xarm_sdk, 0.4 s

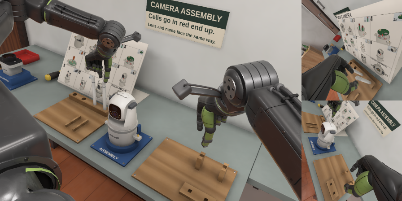R 437 -160 237, 0 -1 -100, 68 73 0, 24, tips 15 20 125, 15 74 126, 6 44 74, -10 41 66, -21 39 59. L 483 309 171, 0 0 -100, -14 -99 0, 13, tips 15 -27 124, 15 -66 125, 6 -44 74, -10 -40 66, -21 -39 59. Base. Camera 26 -361 608, 61 56 -55, 71 -70 7
right.set_servo_cartesian([436.7, -159.9, 237.1, -179.8, 0.3, 137.2])
right.set_gripper_position(215)
right.move_thumb(15.4, 19.6, 124.5)
right.move_index(15.3, 74.1, 126.0)
right.move_middle(6.2, 43.7, 74.3)
right.move_ring(-10.3, 40.5, 65.8)
right.move_little(-21.4, 39.2, 59.4)
left.set_servo_cartesian([482.7, 309.4, 170.9, -179.9, 0.1, -8.1])
left.set_gripper_position(114)
left.move_thumb(15.0, -27.1, 124.0)
left.move_index(15.3, -66.4, 125.2)
left.move_middle(6.2, -43.7, 74.5)
left.move_ring(-9.6, -40.0, 66.3)
left.move_little(-21.3, -38.9, 59.4)
base.move(0.0, 0.0, 0.0)

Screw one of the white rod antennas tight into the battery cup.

right.set_servo_cartesian([436.8, -159.9, 237.0, -179.8, 0.3, 137.2])
right.set_gripper_position(213)
right.move_thumb(15.4, 19.8, 124.5)
right.move_index(15.2, 74.5, 125.9)
right.move_middle(6.1, 43.9, 74.5)
right.move_ring(-10.3, 40.5, 66.0)
right.move_little(-21.0, 39.2, 59.3)
left.set_servo_cartesian([484.6, 309.2, 145.9, -179.9, 0.2, -8.1])
left.move_index(15.1, -66.7, 125.2)
left.move_middle(6.1, -43.6, 74.4)
left.move_ring(-9.6, -40.0, 66.4)
left.move_little(-21.0, -39.0, 58.9)
base.move(0.1, 0.1, 0.0)
